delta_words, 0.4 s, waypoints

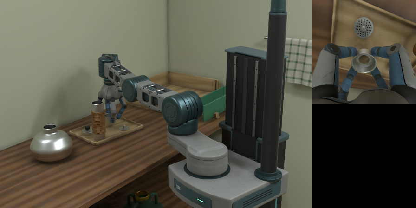R -228 755 2023, -5 100 3, -95 -4 -31, 53, tips 0 -36 156, 36 0 157, 0 36 157, -36 0 157. Base. Camera 813, -1 33 95, 100 2 0

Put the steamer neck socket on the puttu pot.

R left 5 up 101 near 4 tipaway 0 close 15t500511496i483500494m500482493r517500494 B500500500
